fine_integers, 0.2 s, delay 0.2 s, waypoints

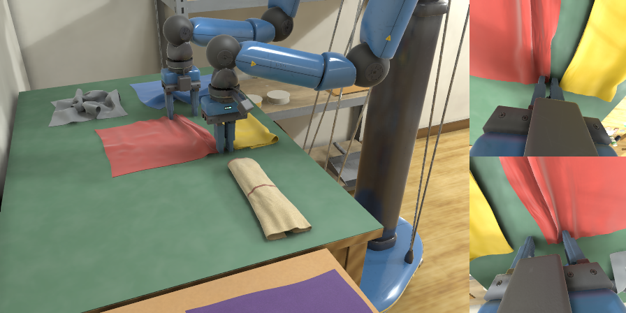R 509 -116 814, 3 0 -100, 100 0 3, 58. L 468 109 815, 2 0 -100, -100 0 -2, 13. Base. Camera 767 962 1312, -31 -81 -50, -93 36 -2
50880,-11568,81442,22103,22062,340,5820,46780,10877,81450,-22087,22151,-207,1299,0,0,0

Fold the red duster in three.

50100,-11564,81193,22136,22077,226,6702,46577,10855,81221,-22055,22121,-285,1888,-23,87,2
